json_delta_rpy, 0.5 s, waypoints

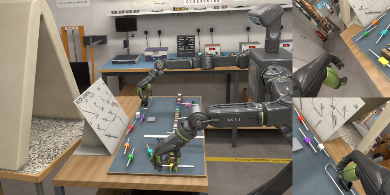R 680 -299 85, 0 1 -100, 93 36 1, 4, tips 15 36 125, 23 53 126, 6 57 125, -10 43 56, -22 42 51. L 475 549 115, 1 -3 -100, -100 0 -1, 32, tips 15 -24 124, 24 -70 125, 6 -71 125, -10 -40 66, -21 -39 60. Base. Camera 380 1491 683, 15 -94 -31, -99 -14 -5

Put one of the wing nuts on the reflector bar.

{"right": {"position": {"x": 0.0, "y": -1.6, "z": -0.3}, "rotation": {"roll": 0.2, "pitch": 0.0, "yaw": 0.0}, "grip": 0.00, "thumb": {"thumb_x": 1.1, "thumb_y": 10.1, "thumb_z": -2.9}, "index": {"index_x": -0.4, "index_y": -4.7, "index_z": -1.6}, "middle": {"middle_x": -0.2, "middle_y": -5.5, "middle_z": -2.5}, "ring": {"ring_x": -0.3, "ring_y": -0.6, "ring_z": 0.2}, "little": {"little_x": 0.7, "little_y": -0.8, "little_z": 0.7}}, "left": {"position": {"x": 0.1, "y": -1.7, "z": 1.0}, "rotation": {"roll": 0.2, "pitch": 0.0, "yaw": 0.0}, "thumb": {"thumb_x": -0.1, "thumb_y": -0.1, "thumb_z": 0.0}, "index": {"index_x": 0.0, "index_y": 0.1, "index_z": 0.0}, "middle": {"middle_x": 0.0, "middle_y": 0.1, "middle_z": 0.0}, "ring": {"ring_x": -0.1, "ring_y": 0.0, "ring_z": -0.4}, "little": {"little_x": 0.3, "little_y": 0.0, "little_z": 0.1}}, "base": {"forward": 0.0, "left": 61.3, "turn_left": -0.1}}
